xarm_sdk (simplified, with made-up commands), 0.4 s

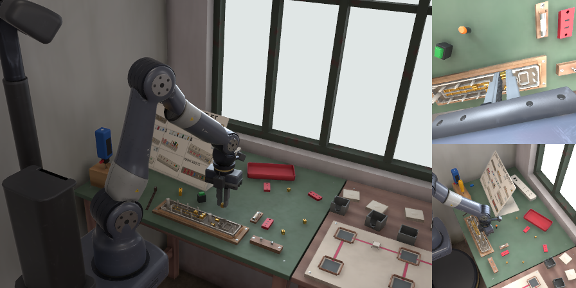R 395 -149 75, 0 -1 -100, 7 -100 1, 11. Base. Camera -666 -685 882, 79 42 -45, 48 -87 3
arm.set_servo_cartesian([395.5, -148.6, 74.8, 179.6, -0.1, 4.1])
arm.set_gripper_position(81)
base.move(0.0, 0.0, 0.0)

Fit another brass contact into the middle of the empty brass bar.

arm.set_servo_cartesian([358.2, -49.9, 79.3, 179.9, -0.1, 0.2])
arm.set_gripper_position(4)
